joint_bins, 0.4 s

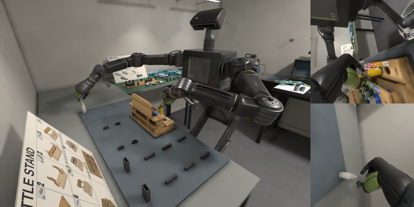R joints 90 40 -99 52 73 -38 -19, 726 -407 911, 29 -50 -82, 86 50 0, 13, tips 15 27 125, 15 66 125, 7 43 74, -10 40 66, -22 39 60. L joints 68 46 -68 111 116 -59 -107, 406 23 937, 41 -58 -71, 82 58 0, 6, tips 16 -31 124, 16 -60 126, 6 -45 63, -10 -43 56, -22 -42 51. Torso joints 358. Base. Camera 850 588 1283, -53 -74 -42, -81 59 -1

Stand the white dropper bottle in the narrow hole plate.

124 127 118 128 124 139 138 34 128 128 128 128 128 128 128 128 128 128 128 128 128 128 128 123 130 129 129 129 131 124 0 128 128 128 128 128 128 128 128 128 128 128 128 128 128 128 130 128 128 128
